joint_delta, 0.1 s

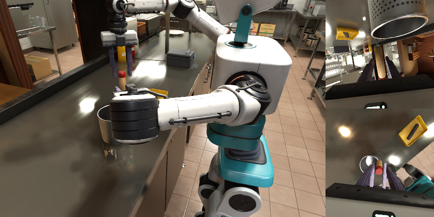R joints 125 2 -113 61 -49 90 108, 507 -6 282, 0 1 -100, -83 -55 0, 52. L joints 106 46 -126 125 -32 -26 125, 507 -4 214, 59 -78 -21, 80 61 1, 43. Torso joints 387. Base. Camera 147 754 620, 20 -83 -52, -97 -24 2

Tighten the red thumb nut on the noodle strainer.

R500499500499501501500503 L501499498502502495498522 B500500500
